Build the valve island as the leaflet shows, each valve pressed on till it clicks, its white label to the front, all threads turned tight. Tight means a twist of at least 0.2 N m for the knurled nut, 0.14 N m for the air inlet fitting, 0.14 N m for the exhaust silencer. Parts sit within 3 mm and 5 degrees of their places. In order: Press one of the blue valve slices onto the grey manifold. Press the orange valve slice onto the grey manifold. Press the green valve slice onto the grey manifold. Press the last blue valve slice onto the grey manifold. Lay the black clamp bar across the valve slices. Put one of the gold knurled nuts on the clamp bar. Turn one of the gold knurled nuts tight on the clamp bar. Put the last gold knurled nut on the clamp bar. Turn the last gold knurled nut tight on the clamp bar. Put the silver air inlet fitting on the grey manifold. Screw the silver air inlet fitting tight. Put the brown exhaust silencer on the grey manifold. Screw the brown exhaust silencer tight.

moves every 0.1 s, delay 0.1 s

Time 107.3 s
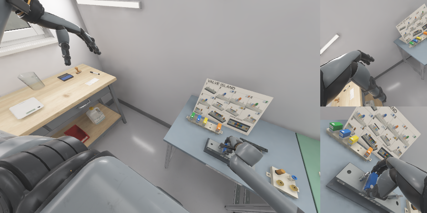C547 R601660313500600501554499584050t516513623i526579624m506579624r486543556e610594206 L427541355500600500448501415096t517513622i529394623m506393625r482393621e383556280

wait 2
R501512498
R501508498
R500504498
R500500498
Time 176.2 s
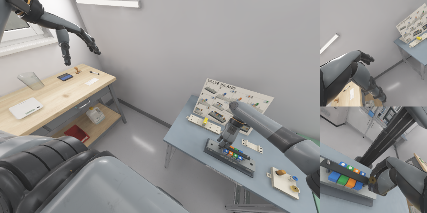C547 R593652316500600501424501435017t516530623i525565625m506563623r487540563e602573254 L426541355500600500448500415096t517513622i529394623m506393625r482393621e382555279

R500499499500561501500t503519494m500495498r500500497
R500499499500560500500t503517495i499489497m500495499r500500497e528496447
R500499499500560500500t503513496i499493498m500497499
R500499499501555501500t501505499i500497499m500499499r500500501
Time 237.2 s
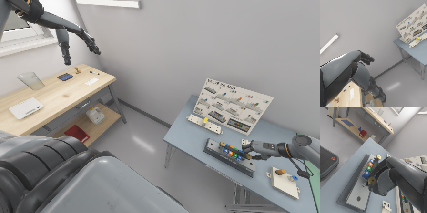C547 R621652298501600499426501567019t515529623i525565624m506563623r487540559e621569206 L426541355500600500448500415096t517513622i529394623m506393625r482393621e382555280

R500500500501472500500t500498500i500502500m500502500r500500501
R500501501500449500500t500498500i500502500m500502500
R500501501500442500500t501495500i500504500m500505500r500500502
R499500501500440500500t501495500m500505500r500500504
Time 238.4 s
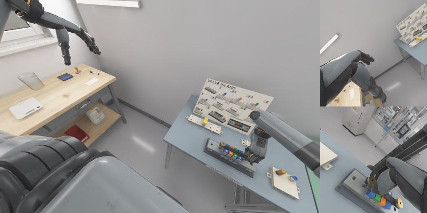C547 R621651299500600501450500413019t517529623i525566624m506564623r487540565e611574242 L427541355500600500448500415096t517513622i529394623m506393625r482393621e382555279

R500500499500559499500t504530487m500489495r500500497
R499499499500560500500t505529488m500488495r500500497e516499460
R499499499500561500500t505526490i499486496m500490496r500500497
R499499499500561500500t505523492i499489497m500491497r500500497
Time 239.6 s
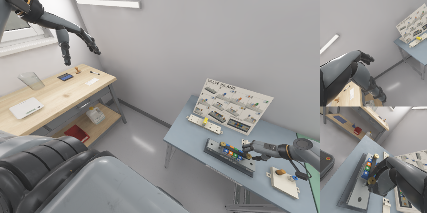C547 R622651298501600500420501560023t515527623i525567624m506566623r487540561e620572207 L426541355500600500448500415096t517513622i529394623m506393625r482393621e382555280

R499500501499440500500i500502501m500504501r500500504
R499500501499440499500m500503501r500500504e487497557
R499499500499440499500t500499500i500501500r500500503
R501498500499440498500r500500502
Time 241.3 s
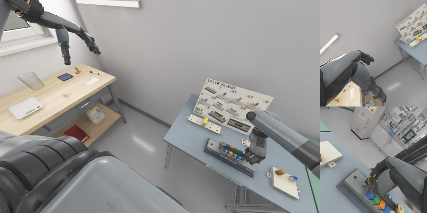C547 R621651299501600500463501407026t517525623i525568624m506566624r487540567e611573243 L426541355500600500448500415096t517513622i529394623m506393625r482393621e382555279

R501501499501547500500t500503500
R501501499501557500500t500499500i500501500e510501478
R501500499501559501500t501512497i500494498m500494497r500500498
R501499500501560501500t502524492i499488496m500488495r500500497
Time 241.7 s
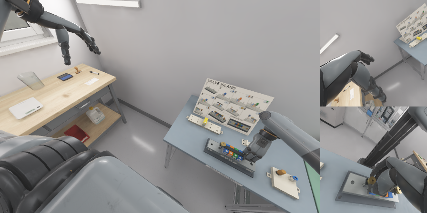C547 R621652298502600500419501442022t517527623i525566625m506565625r487540567e613575237 L426541355500600500448500415096t517513622i529394623m506393625r482393621e382555279

R501499499500560501500t504529489i499485495m500486494r500500497e516497450
R500499499501560501500t504526490m500488495r500500497
R500499499501559501500t503519494i499489497m500491497
R499498498501555500500t501506498i500496499m500497499r500500501e507484448
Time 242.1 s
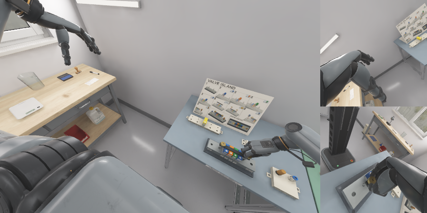C547 R621652298501600499404501526016t516531622i525565624m506561623r487540563e619573218 L426541355500600500448500415096t517513622i529394623m506393625r482393621e382555279

R499499499501551500500t500499500i500501500m500501500
R499499500501523500500t500499500i500501500m500501500e500495478
R499499500501482500500t500498500i500502500m500502500
R500501500500454500500t500498500i500502500m500502499
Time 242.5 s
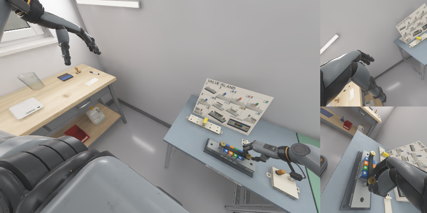C547 R622651299501600499438501579021t515528623i525567624m506564624r487540564e620569202 L427541355500600500448500415096t517513622i529394623m506393625r482393621e382555280

R500501501500443501500t500497500i500503500m500503499
R499500501500441501500t500499500
R499500500499440500500i500501500e488501558
R499499500499440499500t501503501i500496500m500498501r500500503
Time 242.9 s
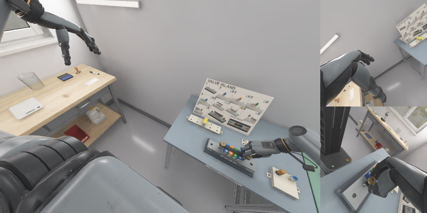C547 R621652298500600501401500515026t515526623i526570624m506567623r487540564e617576220 L426541355500600500448500414096t517513622i529394623m506393625r482393621e382555279

R499498501500440498500
R499500500499440498500i500496500r500500502e486496535
R500500500499440499500t501503499i500501500m500501500
R501499500499462499500t501511497i500497499m500497499r500500498
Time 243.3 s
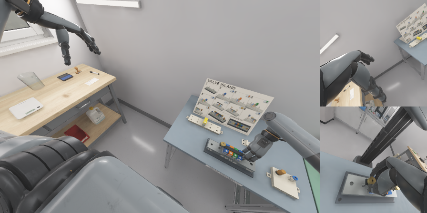C547 R621652298500600501426501433022t516527624i525566624m506565624r487540567e612575239 L427541355500600500448500414096t517513622i529394623m506393625r482393621e382555279

R500499500499508499500t502519494i499491497m500493497r500500497
R500500499500544499500t502525491i499486496m500489496r500500497
R500500499500557500500r500500497e512501475
R500500499500559500500t503524491i499486496r500500497
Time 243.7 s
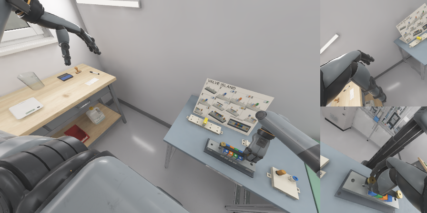C547 R621652298501600501427501432017t516531623i525566624m506562623r487540564e612575239 L426541355500600500448500415096t517513622i529394623m506393625r482393621e382555279

R500499499500560500500t504523492i499487496r500500497
R500499499501560500500t504521493i499488497m500493498r500500497e515497445
R500500499501560500500t504518494i499490497m500494498r500500497
R500500499501558501500t502510498i500494499m500497499r500500499e509487445
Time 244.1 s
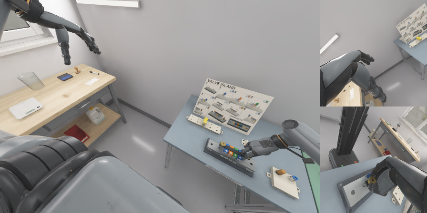C547 R622652298501600500401501513017t515531623i525566624m506562623r487540560e618575221 L426541355500600500448500415096t517513622i529394623m506393625r482393621e382555279

R499499499501554501500t500501500i500499500m500499500r500500502
R499499499501544500500t500499500i500501500m500501500
R499500500501508500500t500499500i500501500m500501500e499502490
R500501500501469500500t500499499i500502499m500502499
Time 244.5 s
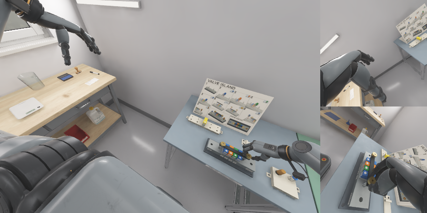C547 R622651298500600499438501578020t515529623i525567625m506563624r487540561e620569202 L426541355500600500448500415096t517513622i529394623m506393625r482393621e382555279

R500501501500448500500t500498499i500502499m500502499
R499500501500442500500t501494500i500505500m500505500r500500502
R499500501500440500500t502493501i500503501m500506501r500500504
R499500500499440499500t502500501i500501501m500501502r500500505e487500557
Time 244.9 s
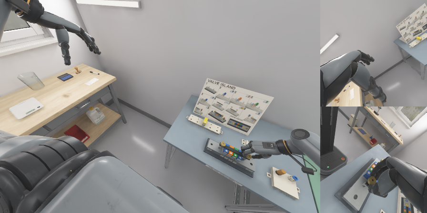C547 R621652298500600501404500528026t515526623i526570624m506567623r487540562e618575216 L426541355500600500448500415096t517513622i529394623m506393625r482393621e382555279

R499499500499440498500t501505500i500496500m500497501
R500499501499440498500t500506500i500495500e485494542
R500500501499440499500t500504500i500495500m500496500
R500499500499443498500t500499500i500498500m500499500
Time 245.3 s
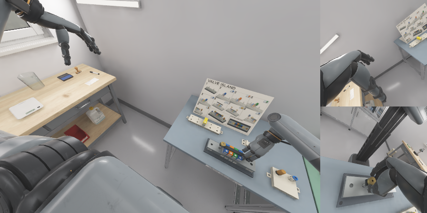C547 R621652298500600502418501443025t517526623i525568625m506567625r487540566e613575237 L427541355500600500448500415096t517513622i529394623m506393625r482393621e382555279

R500500500499480498500t501506498i500498499m500497498r500500499
R501500500499526499500t502518494i499492497m500492496r500500497e502498495
R502501499500552499500t503528490i499487496m500488495
R501500498500559500500t504530488i499485495m500489495r500500497
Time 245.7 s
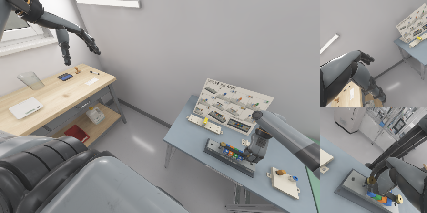C547 R621652299500600501436501423019t517529623i525566624m506562623r487540565e611575241 L427541355500600500448500414096t517513622i529394623m506393625r482393621e382555279

R500499498500560500500i499484495m500489496r500500497
R500499498500560500500t505527489m500490496r500500497e516498450
R500499498501560500500t505525491i499486496m500491497r500500497
R499499498501560500500t504520493i499489497m500493497e512490442
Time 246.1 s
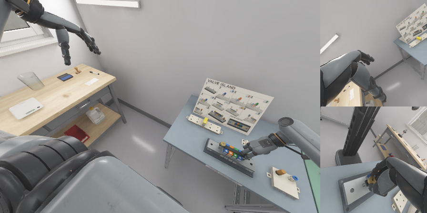C547 R621652299501600500400501499017t515531622i525566624m506561623r487540561e616575225 L426541355500600500448500415096t517513622i529394623m506393625r482393621e382555279

R499499498501557500500t502508498i500495499m500497499r500501500
R499500499501553500500t500500499i500500499m500500499r500500502
R499499499501531501500t500499500i500501500m500501500
R499499499501491501500t500499500i500501500m500502500e498508503
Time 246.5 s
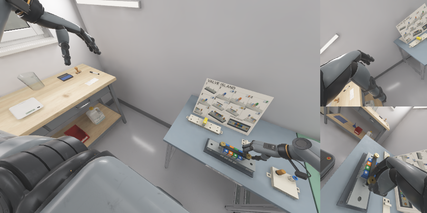C547 R622652299501600499432501574019t515529623i525567624m506562623r487541561e620570204 L426541355500600500448500415096t517513622i529394623m506393625r482393621e382555279

R499500500500459500500t500498500i500502500
R499501501500445500500t500496500i500503500m500503500
R499501501500441500500m500503500
R498500500500440499500i500501500e489504557
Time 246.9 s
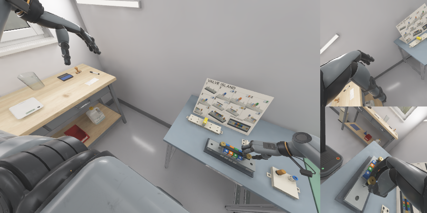C547 R622652298500600501408500540024t515527622i526569624m506565623r487540562e618575213 L426541355500600500448500415096t517513622i529394623m506393625r482393621e382555279

R499499500499440499500t501498500i500499500m500503500r500500502e487495556
R500499500499440498500t501498501i500499500m500503501r500500503
R500499501499440498500t501498501i500501500m500503501r500500504
R501500501499440498500m500502501e488496527
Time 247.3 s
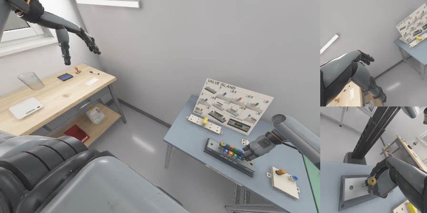C547 R621652298500600501411500455030t516524623i526570624m506569623r487540563e614575235 L426541355500600500448500414096t517513622i529394623m506393625r482393621e382555279

R501500500499448498500
R501500499499470499500r500500501
Rm500501500
R501500500500498499500
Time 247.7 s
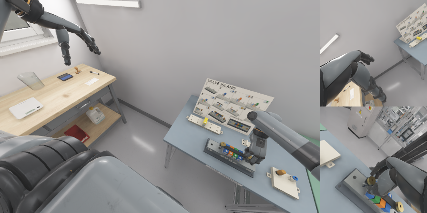C547 R621652298500600500461500408032t516522623i526571624m506571624r487540566e611575242 L427541355500600500448500415096t517513622i529394623m506393625r482393621e382555279

hold
hold
Rt501504500i500498500m500496500
Rt501505500i500496500
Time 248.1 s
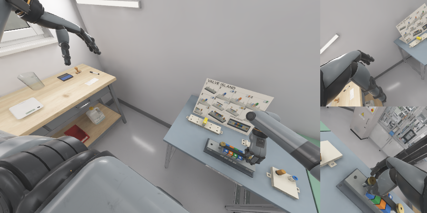C547 R621652299500600500462501407033t516522623i526571624m506571624r487540567e610574242 L426541355500600500448500415096t517513622i529394623m506393625r482393621e382555279

Rm500495500
R500500499500505500500t500504500i500496500m500496500
R500500499500525500500i500496500m500497500
R500500499500546500500t500502499i500499500m500499499
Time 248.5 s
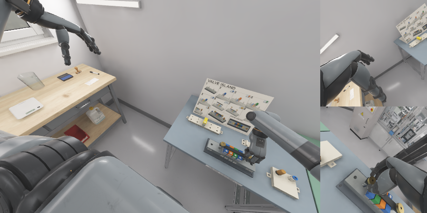C547 R621652299501600500460501408023t517527624i525567624m506566624r487540567e610575242 L426541355500600500448500415096t517513622i529394623m506393625r482393621e382555279

R501500499501557500500t502515495i500495498m500494497r500500498e511501478
R501500499501559500500t503526490i499489496m500489495r500500497
R501499498501560501500t504527490i499488496m500489496r500500497
R500499498501560501500t505528489i499486496m500490496r500500497e516498449
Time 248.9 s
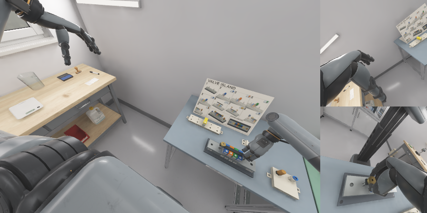C547 R621652299502600500408502461017t516530622i525565624m506562622r487540565e614575233 L426541355500600500448500415096t517513622i529394623m506393625r482393621e382555279

R500499498501560501500m500490496r500500497
R499499498501559501500t504520493i499489497m500492497r500500498
R499499498501555500500t502507498i500496499m500497499r500500501e507485449
R499499498501551500500t500499500i500501500m500501500r500500502
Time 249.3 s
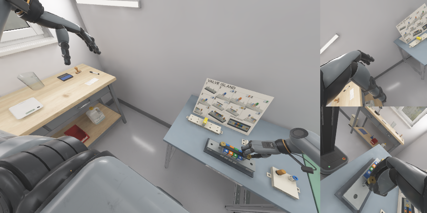C547 R622652299501600500412501547016t515531622i525565624m506562623r487540561e619574212 L426541355500600500448500415096t517513622i529394623m506393625r482393621e382555279

R498499499501524500500t500499500i500501500m500501500
R498499499501483500500t500498500i500502500m500501500
R499500500500455500500t501498500i500502500m500501500
R500501501500445501500t501497500i500503500m500503500
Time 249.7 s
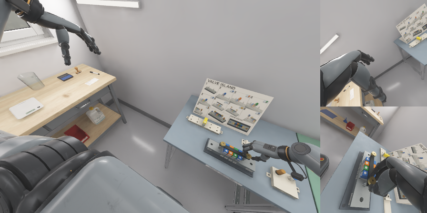C547 R622652299501600500430501571021t514529623i525567624m506564623r487540563e620571204 L427541355500600500448500415096t517513622i529394623m506393625r482393621e382555280

R500501501499441500500t500498500m500503499e491509556
R499500501499440499500i500500499
R499498501499440499500t502503501i500497500m500498501r500500504
R499499500499440499500t502503501m500499502
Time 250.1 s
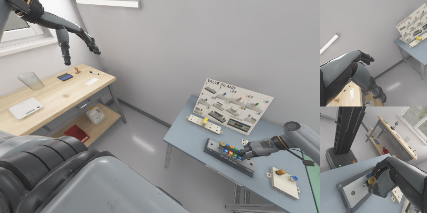C547 R621652298501600501400501495026t515526623i526570624m506567623r487540563e616576225 L426541355500600500448500414096t517513622i529394623m506393625r482393621e382555279

R500500500499440499500t501500501i500498501m500498502e486496537
R499500501499440499500t500499500i500497501m500498501
R500499500499459498500t500505499i500499500m500499499
R500500500499503498500t502519495i499493498m500492497r500500498
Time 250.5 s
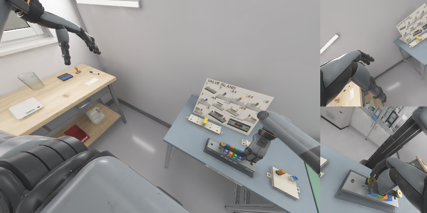C547 R621652298499600501440501420023t517526624i525567625m506565625r487540567e611575241 L426541355500600500448500415096t517513622i529394623m506393625r482393621e382555279

R502500499500542499500t503527491i499488496m500489495r500500497
R502500499500557500500t503523492r500500497e510501476
R502500498500560500500t504521493m500494498r500500497
R501500497501560500500t504517495i499492498m500495499r500500497e517499453
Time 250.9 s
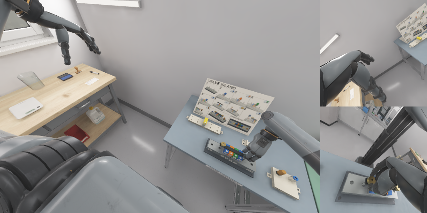C547 R621652299501600500415501447016t515531623i525566624m506560623r487540564e613576236 L426541355500600500448500415096t517513622i529394623m506393625r482393621e382555279

R500500497501560500500t504514496i499493498m500497499r500500497
R500500497501560501500t504511497i500495499m500498499r500500497
R499500497501559501500t503507498i500497499m500498499r500500499e510488444
R499500498501555501500t500501500i500499500m500499500r500500501
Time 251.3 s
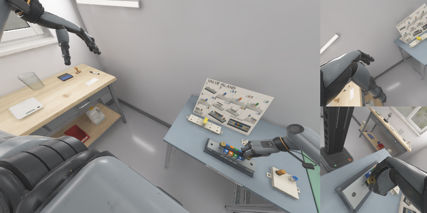C547 R622652299501600500405501532017t515531623i525566624m506561623r487540561e618575216 L426541355500600500448500415096t517513622i529394623m506393625r482393621e382555279

R498500498501547501500t500499500i500501500m500501500r500500502
R498500498501513500500t500499500i500501500
R498500499500474500500t500498500i500502500m500502500
R499501501500451500500t500498500i500502500m500501500
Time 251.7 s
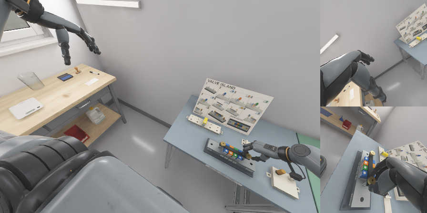C547 R622652299501600500437501578021t515529623i525568625m506564624r487540562e620570202 L427541355500600500448500415096t517513622i529394623m506393625r482393621e382555280

R500501501500443501500t501494500i500505500m500506500r500500502e494511553
R499500501499441500500t502494500i500503500m500508500r500500503
R499499501499440499500t502498500i500499500m500504500r500500504
R499499500499440499500t501505500i500495500m500497501
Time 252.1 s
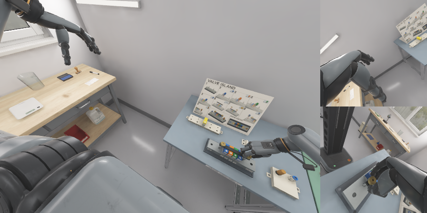C547 R621652298500600501401500510031t516524623i526572625m506569624r487540564e617575221 L426541355500600500448500415096t517513622i529394623m506393625r482393621e382555279

R499499500499440499500m500496500
R500500501499441498500i500495500m500496500e487495534
R500500501499441498500t500504499i500498499m500499499
R501499500499471498500t502515496i500494498m500494498r500500498
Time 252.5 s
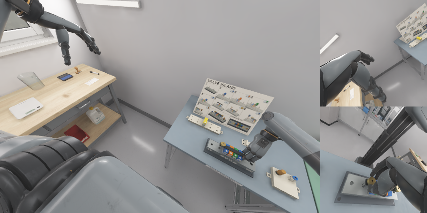C547 R621652298500600501429501430024t517527624i525567625m506567624r487540566e612575239 L426541355500600500448500414096t517513622i529394623m506393625r482393621e382555279

R501499500500518499500t503526490i499487496m500488495r500500497
R501500499500549499500t504533486i499483494m500486494
R500500499500558500500t504530487m500490495r500500497e512501472
R500500498501560500500t505530488i499482495m500489496r500500497
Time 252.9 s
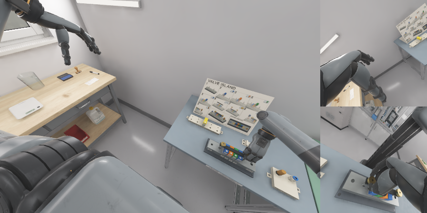C547 R621652298501600500424501435017t516531622i525566624m506562622r487540564e612576238 L426541355500600500448500415096t517513622i529394623m506393625r482393621e382555279

R500499498501560500500t505527490i499484496m500491497r500500497
R499499499500560500500t505524491i499486496m500492497r500500497e514496445
R500500499500561500500t505518494i499490497m500495498
R500500499501558500500t502509498i500495499m500497499r500500499
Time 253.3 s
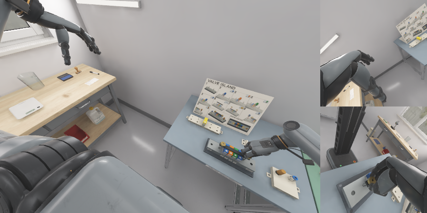C547 R622652299501600500401501517017t515531623i525565625m506562623r487540560e618575220 L426541355500600500448500415096t517513622i529394623m506393625r482393621e382555279

R499500499502554500500t499500500i500499500m500499500r500500502e505484451
R499500499502539500500t499499500i500501500m500501500r500500502
R499500499501500501500t500499500i500501500m500502500
R500501500500465500500t501499500i500502500m500502500
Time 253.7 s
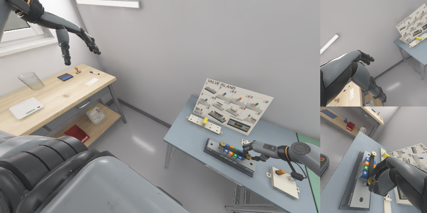C547 R622652299501600500439501579020t514529623i525567625m506563623r487540561e620570202 L427541355500600500448500415096t517513622i529394623m506393625r482393621e382555280

R500501501500448500500t501497500i500503500m500502500
R499500501500443500500t501493500i500505500m500506500r500500502e494509554
R499499501499440500500t502494500i500503500m500507501r500500504
R499499501499440499500t501497501i500501500m500504501r500500504
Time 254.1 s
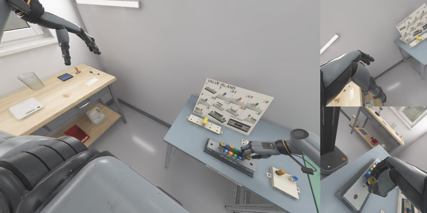C547 R621652298500600501403500526027t515525623i526570625m506567623r487540561e618575217 L426541355500600500448500414096t517513622i529394623m506393625r482393621e382555279

R499500500499440499500r500500503
R500499500499440498500t501500500r500500502e486496541
R501499501499441498500
R501500501499443498500
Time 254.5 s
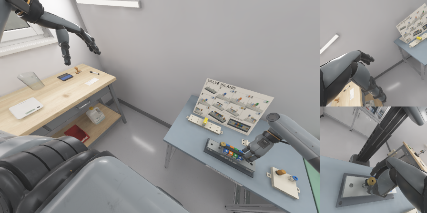C547 R621652298500600501419501441033t516522624i526572625m506571624r487540566e613575237 L427541355500600500448500414096t517513622i529394623m506393625r482393621e382555279

R500500500499462499500
R500499500500485499500
hold
R501501499500500499500
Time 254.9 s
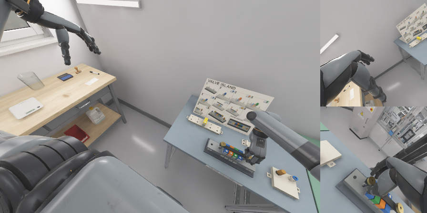C547 R621651299500600501462500408033t517522623i526572625m506571624r487540566e611575242 L427541355500600500448500415096t517513622i529394623m506393625r482393621e382555279

hold
hold
Rt500504500i499494500m500495500
R500500500
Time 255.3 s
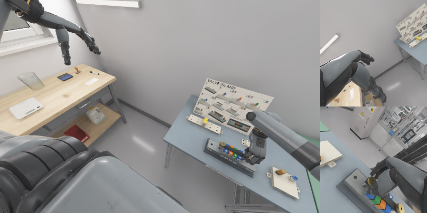C547 R621652299501600500462501408033t517522623i526572625m506571624r487540566e610575242 L426541355500600500448500415096t517513622i529394623m506393625r482393621e382555279

Rt500504500i499494500m500495500
R500500500500504500500t500504500m500497500
R500500500500524500500m500498500
R501500500500546500500t500503499i500496499m500498499e504501489
